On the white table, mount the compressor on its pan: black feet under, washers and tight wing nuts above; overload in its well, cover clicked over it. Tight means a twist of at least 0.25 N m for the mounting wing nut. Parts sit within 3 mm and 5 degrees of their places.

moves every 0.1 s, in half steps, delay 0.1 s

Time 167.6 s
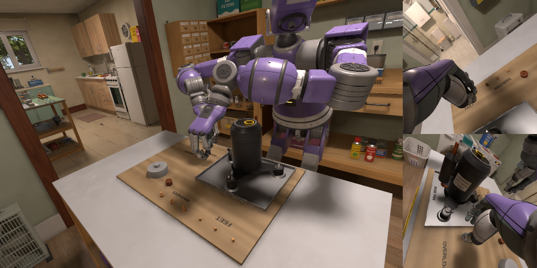C524 R499587430500600500530500405029t515525625i524569626m507569626r490540566e477535525 L495572373499600499573501568006t515465624i524445625m505443625r489457555e582535367

L575498513500540498500
L579498512500540500500
L577498513502538500500
L577496513502538498500
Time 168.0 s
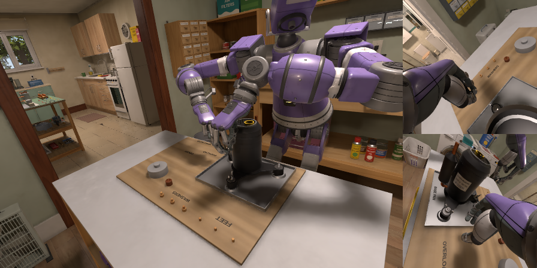C524 R499587430500600500530500405029t515525625i524569626m507569626r490540566e477535525 L511572376499600499589501545006t515465624i524445625m505443625r489457555e600536359

L577498513502540498500
L577498513502540498500
L575498513502538500500
L575498513502538500500
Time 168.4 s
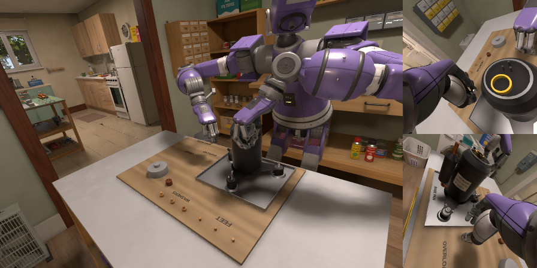C524 R499587430500600500530500405029t515525625i524569626m507569626r490540566e477535525 L527571379500600499598500518006t515465624i524445625m505443625r489457555e618536356

L574498511502538500500e582488506
L576498511500540498500e582486510
L573502513500540498500e575490513
L567512518502538498500e565494514
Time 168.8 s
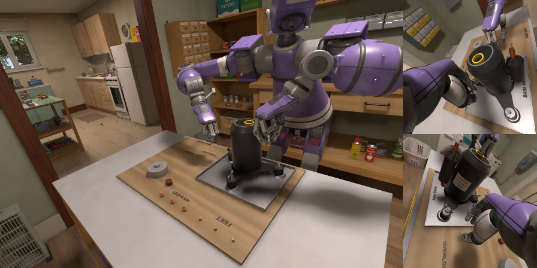C524 R499587430500600500530500405029t515525625i524569626m507569626r490540566e477534525 L543570381499600499599500490006t515465624i524445625m505443625r489457555e636534357

L553536526502538500500
L537558531502536500500
L518578536500532498500
L501588536500526498500
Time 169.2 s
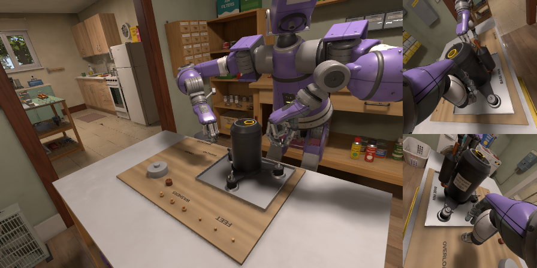C524 R499587430500600500530500405029t515525625i524569626m507569626r490540566e477535525 L553580387500600500593500464006t515465624i524445625m505443625r489457555e647535360

L494574525500516500500
L496552513
L501528504t501487496i498508497
L500510500500500500500
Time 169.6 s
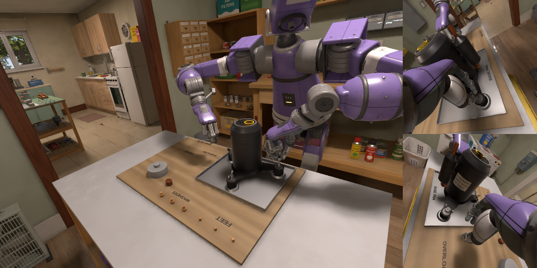C524 R499587430500600500530500405029t515525625i524569626m507569626r490540566e477535525 L553594392500600500589500454006t515465624i524445625m505443625r489457555e645542361

hold
hold
hold
L500504500
L500508500
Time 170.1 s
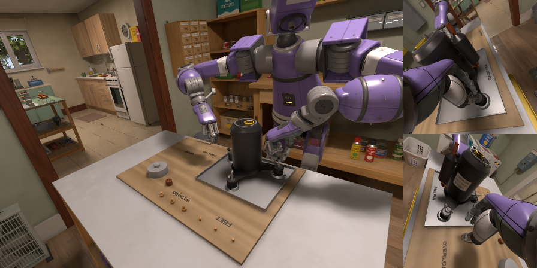C524 R499587430500600500530500405029t515525625i524569626m507569626r490540566e477535525 L553594392500600500589500454007t514465624i524445625m505443625r489457555e645543361

L500512500
L500512500
L500512500
L500510500
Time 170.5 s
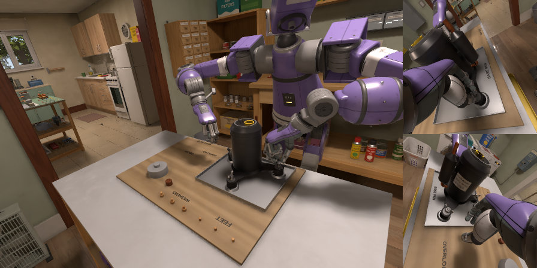C524 R499587430500600500530500405029t515525625i524569626m507569626r490540566e477535525 L553596392500600500589500454007t514465624i524445625m505443625r489457555e645544361

L500512500
L500512500
hold
hold
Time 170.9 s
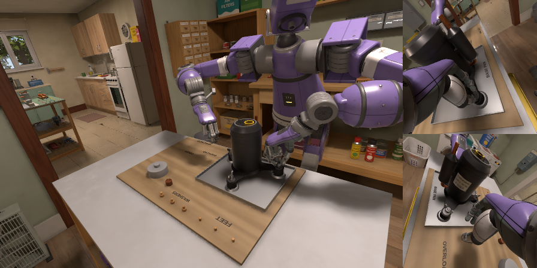C524 R499587430500600500530500405029t515525625i524569626m507569626r490540566e477535525 L553599392500600500589500454007t514465624i523445625m505443625r489457555e645545361

hold
Lt501489497i499506498m500504498
Lt500496499i500502499m500502499
Lt500501500i500499500m500499500
Lt500501500i500498500m500499500
Lt500501500i499498500m500498500
Lt500502500i500498500m500497500
Lt500505500i500493500m500494500r500501502
Lt501508500i500489500m500492500r500501505
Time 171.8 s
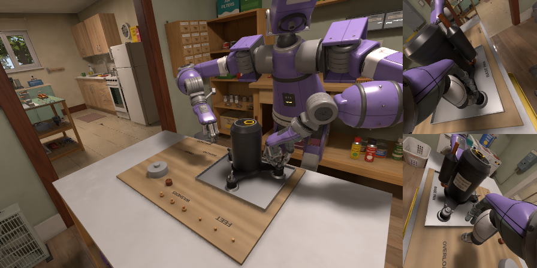C524 R499587430500600500530500405029t515525625i524569626m507569626r490540566e477535525 L553599392500600500589500454012t514468624i523442625m505440625r489457555e645545361

Lt501506500m501493500r500501506
Lt501503500r501501505
L498500500m501496501r501501505
Lm501496501r500501504
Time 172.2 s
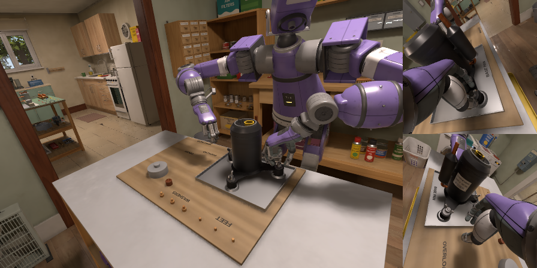C524 R499587430500600500530500405029t515525625i524569626m507569626r490540566e477535525 L553599392500600500589500455028t515475624i523432625m506434625r490458561e645545361

Lr500501503
Lm500496501
Lm500496501
Lm500496501
Lm500496500
L498496500m500496500
L500476500
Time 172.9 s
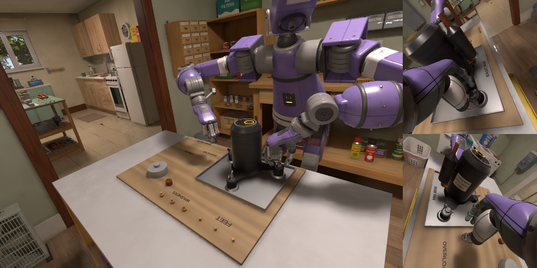C524 R499587430500600500530500405029t515525625i524569626m507569626r490540566e477535525 L553599391500600500589500455029t515476624i523431625m506432625r490460566e645545361

L505452495m500495500
L526448474
L548454454m500499500
L554470453m500503500
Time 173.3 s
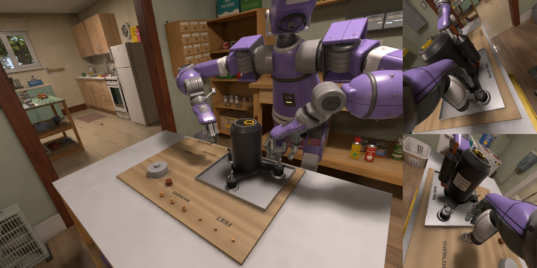C524 R498587430500600500530500405029t515525625i524569626m507569626r490540566e477535525 L556590388500600500589500454031t515475624i523431625m506427625r490460566e648541361

L539486466
L521494481m500503500
L507498493
hold
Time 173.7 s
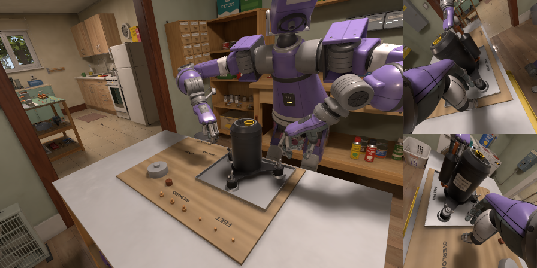C524 R499587430500600500530500405029t515525625i524569626m507569626r490540566e477535525 L564587382500600500589500454030t515476624i523431625m506431625r490460566e657536365

hold
Lt500501500i500498500
Lt500508501i499489502m499509494
Lt500521502i496476502m499522477
Lt500531500i495469499m500523462
Lt500528497i494476496m502512462
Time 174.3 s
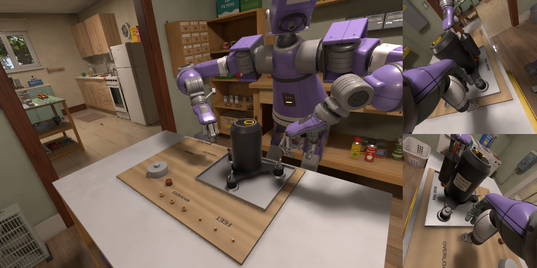C524 R499587430500600500530500405029t515525625i524569626m507569626r490540566e477535525 L564587382500600500589500454039t515484626i522419628m504443616r490460566e658536365

Li495488496m501504474
Lm500500488
Lm500501495
hold
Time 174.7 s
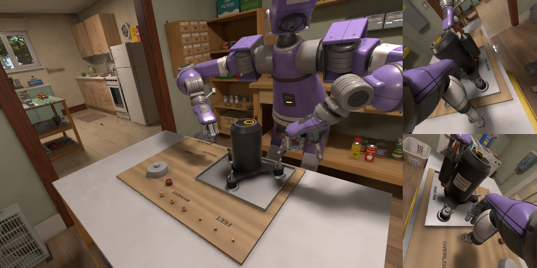C524 R499587430500600500530500405029t515525625i524569626m507569626r490540566e477535525 L564587382500600500589500454069t515512623i516399625m506456576r490460566e657536365

Rt500499500i500502500m499499499
Rt500491501i499511502m499491494
Rt500478501i497524501m498478477
Rt500469499i493531498m499478462
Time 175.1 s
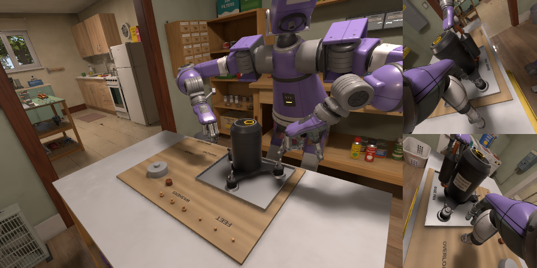C524 R499587430500600500530500405035t515520626i524576627m506563621r490540566e477535525 L564587382500600500589500454069t515512623i515399625m506457575r490460566e657536365

Rt500472497i493525496m498487463
Rm501497477
Ri497504498m501498490
Rm501499494
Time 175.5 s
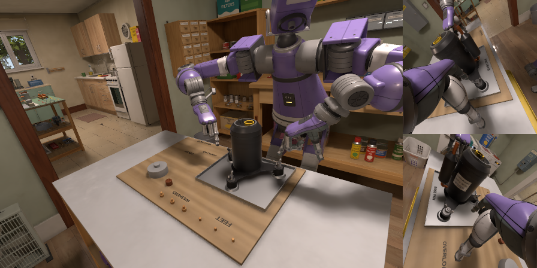C524 R499587430500600500530500405071t515489623i516605624m505545580r490540566e477535525 L564587382500600500589500454069t515512623i515399625m506457575r490460566e657536365

hold
Rt500501501i499495502 Lt501499500i500501500
R502490498500502500500t500504501i499488502m500500499 L496502503500504500500t501493501i500506500
R503478495500504500500t500506502i500489502 L491504507500508502500t500488501i500509500e487498494
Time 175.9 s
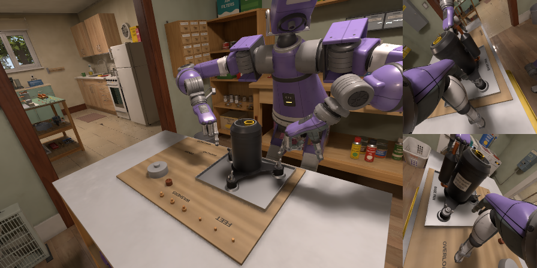C524 R499587430500600500530500405070t515488623i515603625m506544575r490540566e477535525 L564587382500600500589500454067t515511623i515402626m506457575r490460566e657536365

R505472495500506500500t500507501i500494500 L487504508501508504500t500484501i500508499
R505470495500508500500i500496500 L487502508501508504500t500486500i500509499
R507464493500508500500t500503500i500496500 L487504510501510504500t500487500i500511500
R511456490500510500500i500496500 L487504510501510504500t500487500i500512500
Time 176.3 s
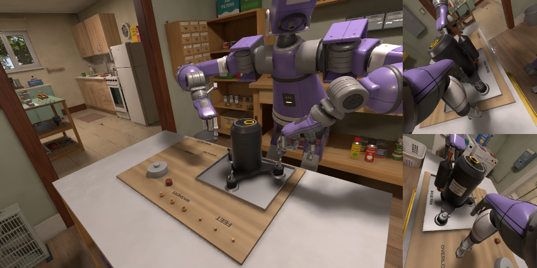C524 R500581428500600500525500403056t515496625i515592626m506544575r490540566e477534524 L561588384498600500586502449044t515494624i515413625m506457575r490460566e655536363

R510450488500512500500t500502499i500496500 L487504510501510504500t500488500i500512500
R510448488500512500500t500504500i500496500 L487504510501512504500t500497500i500503500
R516452483500510500500t500504500i500496500 L485504510501512504500t501484497i502517497m500500498r500500498
R521456479500512500500t500505500i500496500 L486504512501510506500t499500500i500503500m500500499r500500501
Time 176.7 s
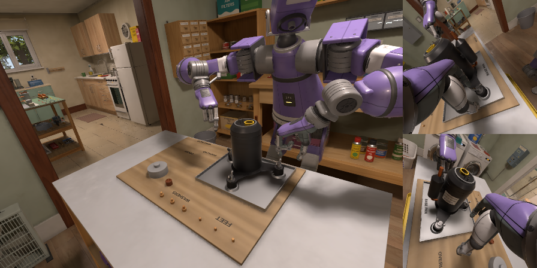C524 R502570426500600500517500402051t515499625i515586626m506544575r490540566e476531521 L558589386495600501581505442027t515482624i515425625m506457575r490460566e652538362

R523458476500512500500t500504500i500496500 L486504512501510506500t499499500r500500501
R524458474500512500500t500504500i500496500 L487506510501510504500m500500501
R528466471500510500500t500504500i500495500e490482451 L489508508500508502500
R531472467500510500500t500504500i500495500 L493510505500506502500
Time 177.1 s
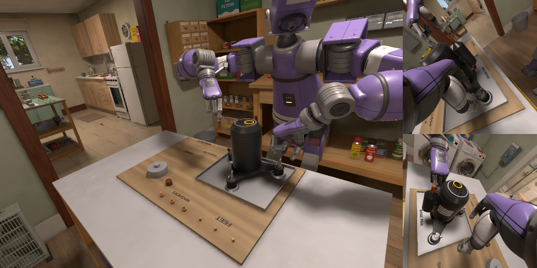C524 R507561421500600500509500400043t515504625i515581626m506544575r490540566e473529513 L555590388492600502576508436022t515479624i516428625m506457574r490460566e649540362

R535478464500508500500t500504500i500495500 L496512503500504502500
R535480462500508500500t500504500i500495500 L496512503
R537482462500508500500t500504500i500495500 L496512503500502502500
R537488462500508500500t500504500i500494500 L496512503500504502500
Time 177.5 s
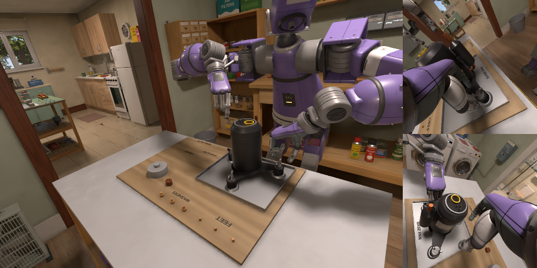C524 R514557413500600500502500400035t515509625i515575626m506543575r490540566e472526500 L554592389491600502575509434022t515479624i516428625m506457574r490460566e647542361

R538490460500508500500t500504500i500494500 L498516502
R536490460498508500500t500505500i500494500 L500520500
R533490465498510500500t500505500i500494500 L500524500
R528492469500514500500t500505500i500494500e512482448 L500524500
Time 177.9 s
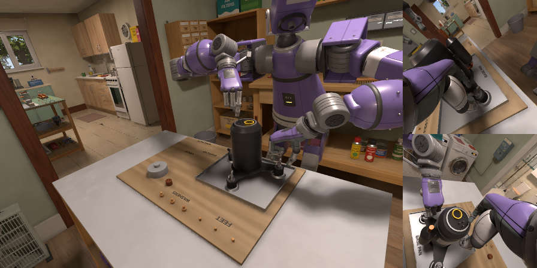C524 R522554405500600500496500400027t515514625i515568626m506543574r490540566e473524485 L554596389490599503573509433022t515479624i516428625m506457574r490460566e647543362

R528494471500518500500t500505500i500494500e514480447 L500520500
R528496473500518500500t500505500i500494500 L500514500
R521502479500514500500t500505500i500493500 L500510500
R512510486500508500500t500506500i501494500
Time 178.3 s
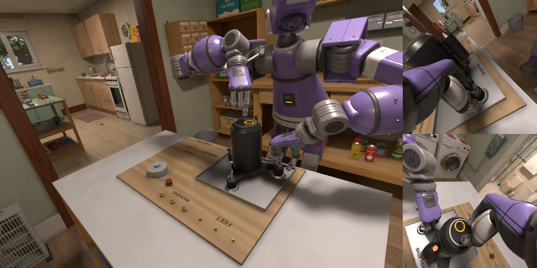C524 R528553399500600500484500401017t515520625i515561626m506543575r490540566e476521474 L553600389490599503573509433022t515479624i516428625m506457574r490460566e647545362

R507514493498506500500t500506500
R507516495498506500500t500506500
R505512495500504500500t500506500
Rt500506500
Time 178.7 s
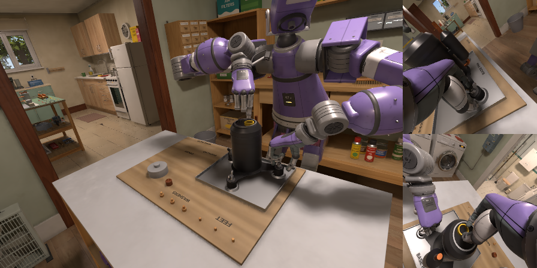C524 R530556397500600500479500402008t515527625i516556626m506543575r490540566e478522470 L553600389490599503573509433022t515479624i516428625m506457574r490460566e647545362

Rt500506500
Rt500506500
Rt500506500
Rt500505498i500495498m500500499
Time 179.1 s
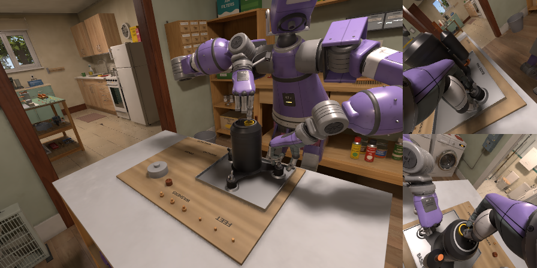C524 R530556397500600500479500402000t515535625i516556626m506543575r490540566e478522469 L553600389490599503573509433022t515479624i516428625m506457574r490460566e647545362

R500504500t500502500i499500500m500500499
R500514500i500501500m501500500
R500522500500502500500m500500501
R500520500
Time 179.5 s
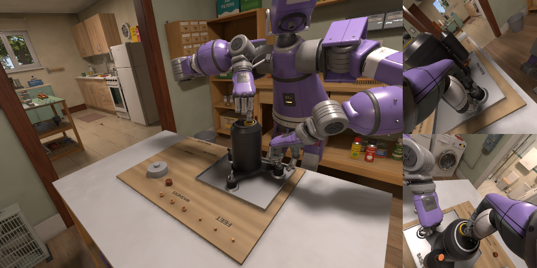C524 R530558397500600500479500402000t515537625i516555625m507543574r490540566e478523469 L553600389490599503573509433022t515479624i516428625m506457574r490460566e647545362

R500520502
R500522500
hold
hold
L507498505502500500500
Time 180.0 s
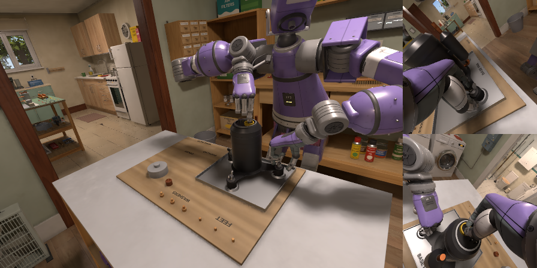C524 R530559397500600499478500402000t514538624i516556625m506544575r490540566e478524469 L554600389490599503573509433022t515479624i516428625m506457574r490460566e647545362

R498524500 L516498512
L526498508
L532500499
R498522498 L533500481
